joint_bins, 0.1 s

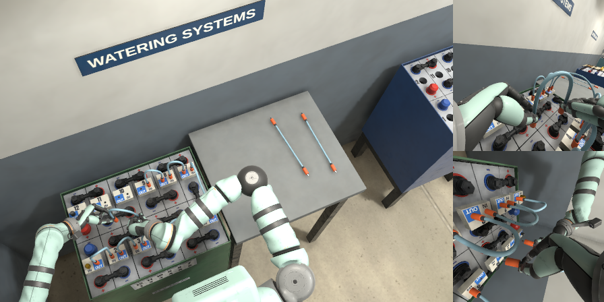R joints 103 32 -82 113 59 -82 44, 497 78 1027, 76 -22 -61, 22 97 -8, 0, tips 13 33 105, 13 48 106, 6 38 52. L joints 63 67 -48 91 144 -58 26, 536 157 1024, -37 -71 -60, -89 45 2, 0, tips 11 -31 105, 14 -48 106, 5 -38 52. Torso joints 229. Base. Camera -8 59 2394, 38 -22 -90, -47 -88 2

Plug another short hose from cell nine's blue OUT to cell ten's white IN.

123 130 130 123 117 143 121 0 127 122 133 127 133 133 128 128 128 124 128 128 132 120 144 131 0 129 126 127 128 130 127 128 128 128 128 128 128 128
